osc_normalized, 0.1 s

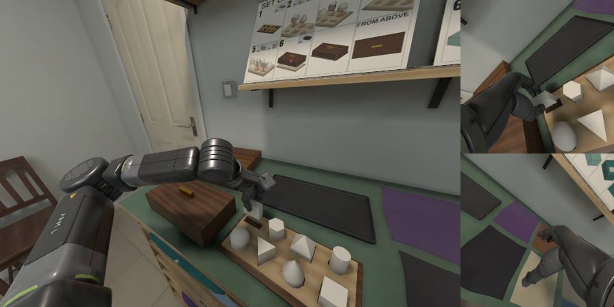R 440 -319 284, 0 0 -100, 100 0 0, 96, tips 15 -12 123, 21 106 124, 4 106 125, -13 107 122, -28 104 102. L 468 221 94, 1 1 -100, -100 5 -1, 17, tips 15 -30 124, 24 -62 125, 7 -62 125, -10 -43 56, -22 -42 51. Base. Head 34 17. Camera 161 53 430, 72 54 -43, 56 -82 -10

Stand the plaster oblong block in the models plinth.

[0.000, 0.000, 0.000, 0.000, 0.000, 0.000, -1.00, 0.000, 0.000, 0.000, 0.000, 0.000, 0.000, 0.000, 0.000, 0.000, 0.000, 0.000, 0.000, 0.000, 0.000, 0.000, 0.000, 0.000, -0.038, 0.000, -0.001, -0.006, 0.95, 0.000, 0.000, 0.000, 0.000, 0.000, 0.000, 0.000, 0.000, 0.000, 0.000, 0.000, 0.000, 0.000, 0.000, 0.000, 0.000, 0.000, 0.000, 0.000, 0.000]
